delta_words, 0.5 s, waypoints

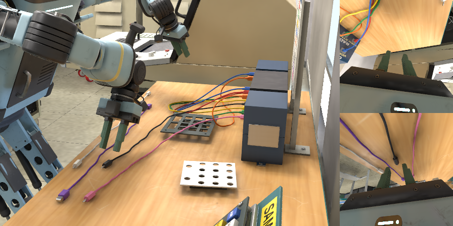R -156 476 1105, -23 86 -45, 89 0 -46, 33. L 52 352 1732, 39 86 33, -65 0 76, 33. Base. Camera 528, 0 33 94, 100 0 0

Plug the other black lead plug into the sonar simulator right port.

R left 4 down 36 near 11 ccw 1 close 3 L right 0 B500500500
